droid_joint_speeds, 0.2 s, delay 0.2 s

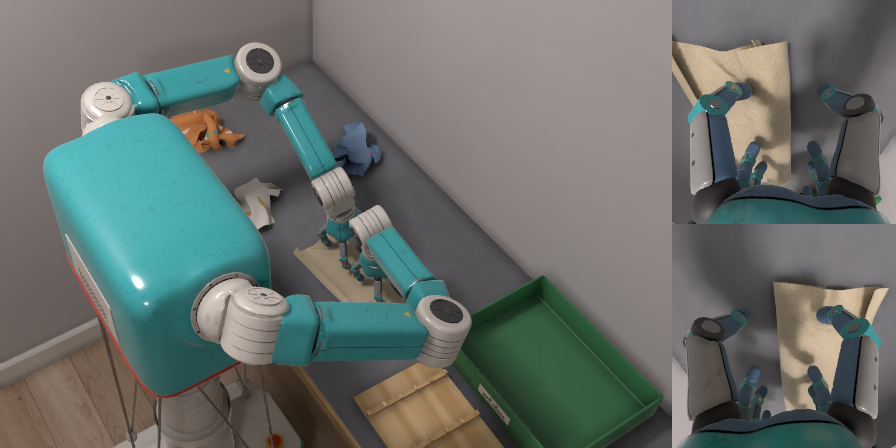R joints 66 37 -78 107 -124 79 130, 437 -110 47, 24 2 -97, -69 71 -15, 91, tips 0 -53 123, 52 0 123, 0 52 123, -52 0 123. L joints 87 20 -98 94 -111 66 143, 432 9 47, 24 -1 -97, 69 71 16, 91, tips 0 52 123, 52 0 123, 0 -52 123, -52 0 123. Torso joints 433. Base. Camera -270 -937 1484, 37 53 -76, 83 -55 2

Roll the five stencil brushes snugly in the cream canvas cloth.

[0.01, -0.07, 0.08, -0.28, 0.47, 0.09, -0.29, 0.27, 0.000, 0.000, 0.000, 0.000, 0.000, 0.000, 0.000, 0.000, 0.000, 0.000, 0.000, 0.000, -0.09, -0.03, 0.12, -0.26, 0.45, 0.10, -0.43, 0.27, 0.000, 0.000, 0.000, 0.000, 0.000, 0.000, 0.000, 0.000, 0.000, 0.000, 0.000, 0.000, 0.000, 0.000, 0.000, 0.00]
